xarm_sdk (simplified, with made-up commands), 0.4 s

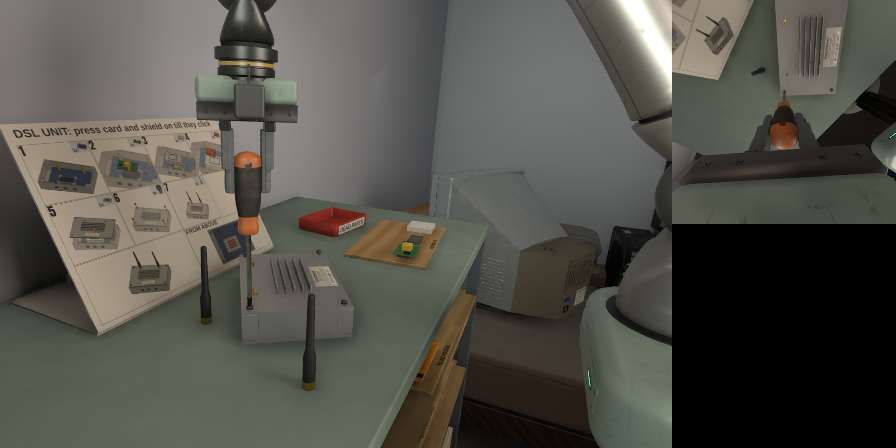R 548 206 215, 0 0 -100, -77 -64 0, 31. Base. Camera 228 651 322, 39 -88 -28, -91 -42 4
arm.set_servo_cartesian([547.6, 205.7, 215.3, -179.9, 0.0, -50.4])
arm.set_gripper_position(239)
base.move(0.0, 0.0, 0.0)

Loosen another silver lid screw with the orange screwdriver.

arm.set_servo_cartesian([548.0, 204.2, 212.3, -179.9, -0.2, 3.7])
arm.set_gripper_position(169)
